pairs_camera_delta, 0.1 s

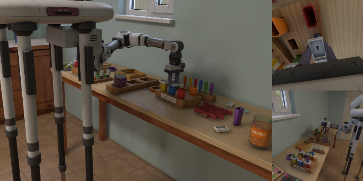R 217 -38 1545, -5 95 31, -82 14 -56, 37. Base. Camera 1407, 4 -95 -31

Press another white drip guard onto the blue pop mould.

position x=+1 y=-27 z=-9 rotation rx=+0.1 ry=+0.0 rz=+0.0 grip=-9 | base forward=+0 left=+0 turn_left=+0.0
